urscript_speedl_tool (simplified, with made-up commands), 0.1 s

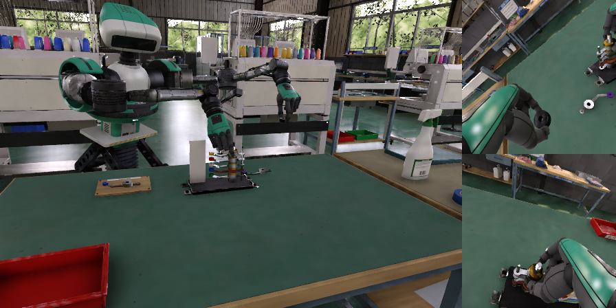R 13 305 955, 35 94 3, 6 0 -100, 16, tips 15 25 125, 15 68 126, 6 44 74, -10 40 66, -22 39 60. L 217 224 1152, 0 100 0, -34 0 94, 15, tips 15 -26 124, 15 -67 125, 7 -45 63, -10 -43 56, -22 -42 51. Base. Camera 428, 1 31 95, 100 -3 0

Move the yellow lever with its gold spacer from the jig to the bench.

right: speedl(in_tool([0.000, 0.000, 0.000, 0.00, 0.00, 0.00]), a=5)
right: rq_move(255)
right: set_thumb([0.004, 0.073, -0.012])
right: set_index([0.005, -0.046, -0.014])
right: set_middle([0.002, 0.001, -0.015])
right: set_ring([0.000, 0.000, -0.015])
right: set_little([0.005, 0.001, -0.012])
left: speedl(in_tool([0.000, 0.000, 0.000, 0.00, 0.00, 0.00]), a=5)
left: rq_move(255)
left: set_thumb([0.000, 0.000, 0.000])
left: set_index([0.000, 0.000, 0.000])
left: set_middle([0.000, 0.000, 0.000])
left: set_ring([0.000, 0.000, 0.000])
left: set_little([0.000, 0.000, 0.000])
set_base([0.000, 0.000, 0.00])
